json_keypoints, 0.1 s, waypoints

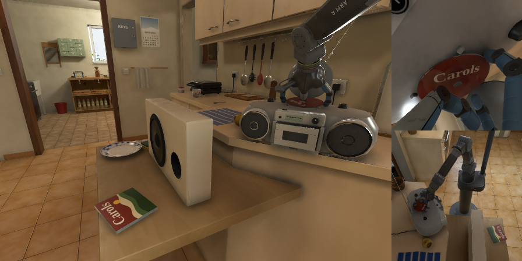R 529 -352 287, 32 -54 -78, 40 -67 63, 3, tips 0 27 98, 65 1 148, 0 46 146, -65 2 149. Camera 84 299 399, 85 -42 -31, -45 -90 0
{"arm": {"points": [490.1, -287.6, 380.2, 524.3, -344.5, 279.6, 533.5, -360.0, 294.2], "thumb": [0.0, 27.3, 97.7], "index": [65.4, 0.6, 148.3], "middle": [0.0, 46.5, 146.3], "ring": [-65.4, 2.1, 149.5]}}

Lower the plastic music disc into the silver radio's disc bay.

{"arm": {"points": [489.9, -287.0, 380.1, 523.4, -343.2, 278.8, 532.9, -359.1, 293.5], "thumb": [0.0, 27.2, 97.8], "index": [59.4, 0.0, 148.9], "middle": [0.0, 46.8, 146.3], "ring": [-59.4, 0.4, 150.1]}}
